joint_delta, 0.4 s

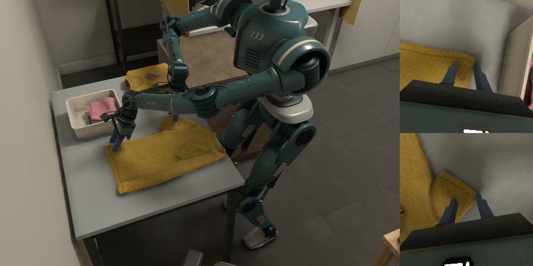R joints 58 44 -88 122 50 -84 80, 361 -140 25, 17 -1 -98, 0 -100 1, 44. L joints 74 -9 -102 41 61 -57 63, 628 -58 28, 47 -1 -88, -1 -100 1, 38. Torso joints 393. Base. Camera 694 967 988, -28 -68 -68, -92 38 0

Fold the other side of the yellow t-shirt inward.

R495498498493494505498500 L494492501480501507490500
